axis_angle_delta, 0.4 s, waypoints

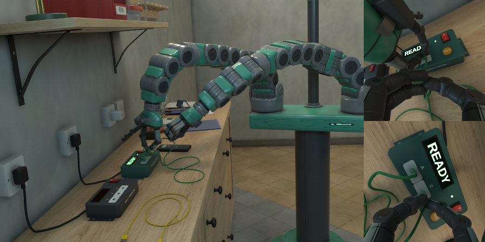R 810 -475 876, 5 -20 -98, -13 -97 19, 42, tips 0 -3 142, 12 104 127, -12 7 146. L 773 -407 908, 39 -68 -62, -88 -8 -47, 0, tips 0 7 130, 12 -3 130, -12 -2 132. Camera 1986 239 1279, -88 -42 -22, -42 91 -8

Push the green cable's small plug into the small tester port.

right position: 0.0 -0.1 0.0; rotation: -0.67 -0.33 -0.67 0.1; gripper: 4.8; thumb: 0.0 -0.4 0.0; index: 0.0 0.0 0.0; middle: 0.0 0.3 0.0
left position: 0.0 0.0 0.0; thumb: 0.0 -0.3 -0.2; index: 0.0 0.1 0.0; middle: 0.0 0.4 -0.2
